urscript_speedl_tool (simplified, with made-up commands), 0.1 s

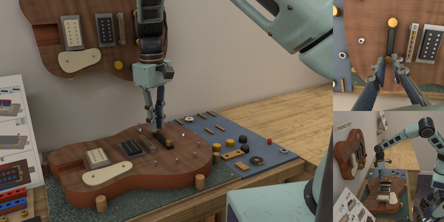R -46 314 720, 0 100 1, -68 0 -73, 17. Base. Camera 412, -2 36 93, 100 5 0

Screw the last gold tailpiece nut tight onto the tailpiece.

speedl(in_tool([0.000, 0.001, 0.010, 0.00, 0.00, 0.00]), a=5)
rq_move(195)
set_base([0.000, 0.000, 0.00])
